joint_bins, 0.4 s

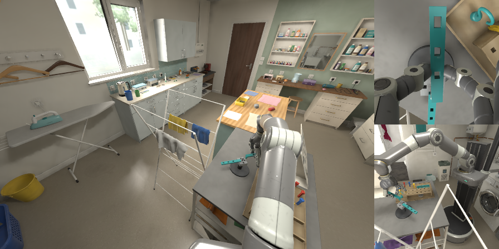R joints 17 54 -2 62 -25 80 124, 713 -231 1026, -7 -4 -100, -96 -28 8, 13, tips 0 -18 175, 30 102 174, 0 18 177, -30 94 177. Torso joints 853. Base. Camera 27 169 1739, 80 12 -58, 14 -99 0

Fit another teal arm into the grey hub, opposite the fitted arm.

127 132 128 128 130 123 130 0 128 128 128 128 128 128 128 128 128 128 128 128 128 128 128 128
